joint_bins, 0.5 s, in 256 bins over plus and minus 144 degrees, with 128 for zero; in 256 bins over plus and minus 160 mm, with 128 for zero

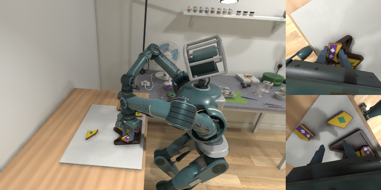R joints 131 15 -126 98 -50 67 5, 433 -52 64, 0 0 -100, -83 55 0, 58. L joints 138 36 -133 111 -58 70 104, 414 178 65, 0 1 -100, 76 -65 0, 36. Torso joints 268. Base. Camera 383 867 695, -4 -87 -49, -100 2 6

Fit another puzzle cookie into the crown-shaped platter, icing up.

124 139 128 124 122 133 95 134 128 126 131 133 127 126 163 74 127 128 128 128
